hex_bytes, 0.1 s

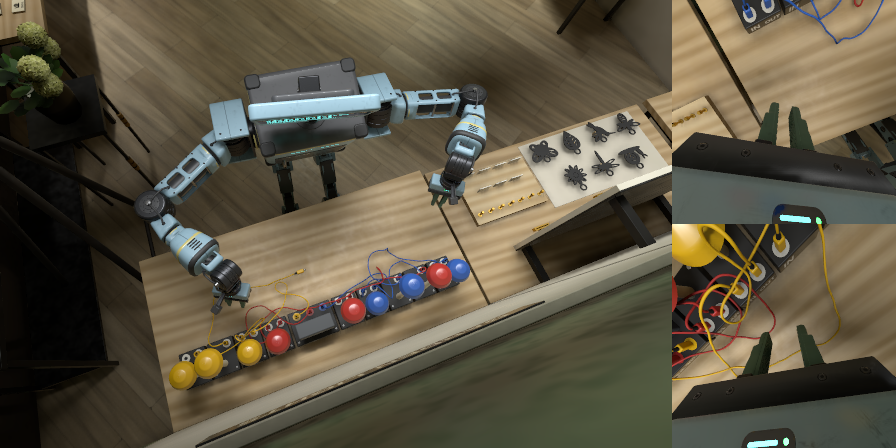R -282 1297 189, -3 97 -26, -99 1 14, 36. L 420 1204 538, -4 98 -18, -96 1 28, 16. Base. Camera 2208, 4 94 35, 100 -5 0

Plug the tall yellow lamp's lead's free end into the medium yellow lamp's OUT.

7557A07E17EF71F8EAACA800800800800800800DB2800800800
